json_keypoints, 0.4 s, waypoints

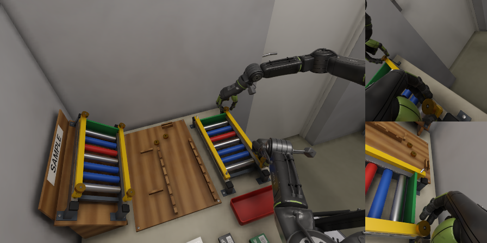R 575 -336 95, -1 -1 -100, 98 21 -1, 28, tips 15 25 124, 24 68 125, 6 68 125, -10 41 62, -22 41 55. L 384 -60 94, -1 0 -100, -18 98 1, 27, tips 15 -26 124, 24 -68 125, 5 -67 125, -10 -41 59, -22 -41 52. Base. Camera 504 471 782, 26 -67 -70, -95 -31 -6
{"right": {"points": [575.3, -335.5, 215.1, 551.2, -341.4, 95.3, 598.0, -331.2, 95.0], "thumb": [14.7, 25.1, 123.9], "index": [23.9, 68.0, 125.1], "middle": [5.6, 67.9, 125.1], "ring": [-10.0, 41.0, 61.5], "little": [-21.9, 40.7, 54.7]}, "left": {"points": [384.7, -60.9, 213.9, 379.7, -37.5, 94.1, 388.3, -83.2, 93.8], "thumb": [14.6, -26.0, 123.7], "index": [23.6, -67.8, 125.2], "middle": [5.4, -67.2, 124.9], "ring": [-10.1, -40.9, 59.2], "little": [-22.4, -41.1, 52.5]}, "base": [0.0, 0.0, 0.000]}

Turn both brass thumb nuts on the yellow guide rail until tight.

{"right": {"points": [575.7, -336.7, 215.5, 559.1, -354.8, 95.7, 591.8, -320.2, 95.4], "thumb": [14.8, 24.6, 123.9], "index": [23.5, 68.0, 125.1], "ring": [-10.0, 41.1, 64.4], "little": [-20.9, 38.9, 59.2]}, "left": {"points": [384.2, -61.1, 214.0, 368.6, -42.9, 94.1, 399.3, -78.1, 93.9], "thumb": [14.5, -25.8, 123.7], "index": [23.4, -67.4, 125.1], "middle": [6.3, -68.1, 124.9], "ring": [-10.1, -40.6, 64.4], "little": [-21.7, -39.4, 58.8]}}
